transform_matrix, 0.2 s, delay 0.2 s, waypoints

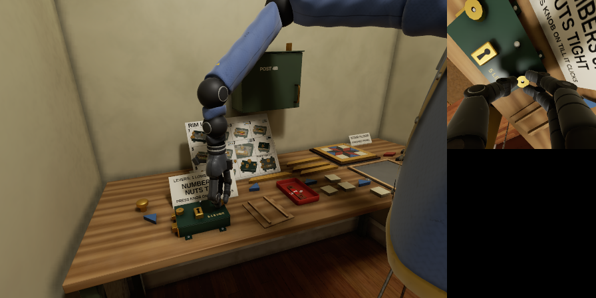R 636 -31 64, 0 -1 -100, 41 -91 1, 11, tips 0 -18 176, 15 16 177, -15 14 177. Base. Camera 160 427 484, 66 -68 -34, -73 -68 -5
matrix: 0.914 0.406 0.005 0.636 0.406 -0.914 -0.005 -0.031 0.002 0.007 -1.000 0.064; gripper: 0.011; thumb: 0.000 -0.018 0.176; index: 0.015 0.016 0.177; middle: -0.015 0.014 0.177
base: 0.000 0.000 0.000

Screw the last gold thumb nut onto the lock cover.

matrix: 0.925 -0.380 0.010 0.636 -0.380 -0.925 -0.008 -0.030 0.013 0.004 -1.000 0.064; gripper: 0.000; thumb: 0.000 0.004 0.165; index: 0.015 -0.001 0.169; middle: -0.015 -0.002 0.170
base: 0.000 -0.001 0.000
